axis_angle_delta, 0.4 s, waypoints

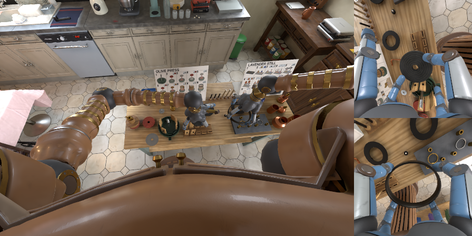R 421 -463 1022, 0 0 -100, -96 -27 0, 140, tips 0 -79 180, 79 0 179, 0 80 179, -80 0 179. L 418 -184 1025, 14 -26 -96, -88 -48 0, 78, tips 0 49 178, 127 0 172, -1 -48 178, -115 0 177. Base. Camera 97 -10 1743, 42 -4 -91, -11 -99 0

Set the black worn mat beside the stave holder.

right position: 0.0 0.0 0.1; gripper: 12.5; thumb: -0.1 1.8 -0.1; index: -3.3 0.3 -0.4; middle: -0.2 -3.7 -0.4; ring: 3.8 0.5 -0.5
left position: -1.2 -7.7 -3.7; rotation: -0.08 -0.17 0.98 4.9; gripper: 6.3; thumb: 0.0 -0.9 -0.3; index: 0.2 0.0 -0.1; middle: 0.0 1.3 -0.4
base: 0.0 0.0 0.0
